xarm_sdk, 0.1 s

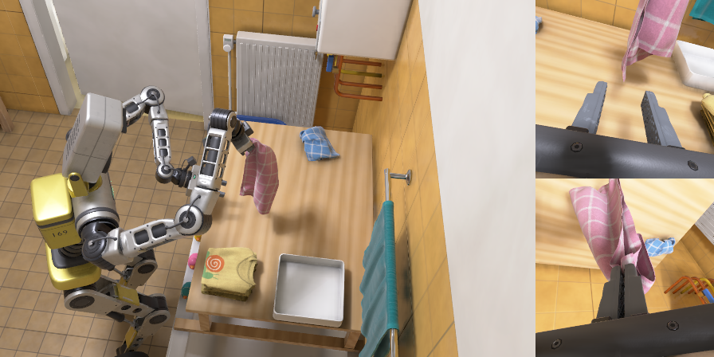R 545 -62 1225, 43 20 -88, -19 97 12, 3. L 473 7 954, 88 -39 -28, -41 -91 0, 40. Base. Camera 180 -1132 2484, 24 58 -78, 94 -33 4
right.set_servo_cartesian([545.4, -61.7, 1225.5, 172.1, 27.0, -172.4])
right.set_gripper_position(22)
left.set_servo_cartesian([473.4, 7.3, 953.7, -179.0, -73.7, -25.3])
left.set_gripper_position(311)
base.move(0.0, 0.0, 0.0)

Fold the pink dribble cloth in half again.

right.set_servo_cartesian([545.3, -61.7, 1225.7, 172.2, 27.1, -172.3])
right.set_gripper_position(12)
left.set_servo_cartesian([476.9, -5.4, 949.5, -178.6, -74.7, -19.2])
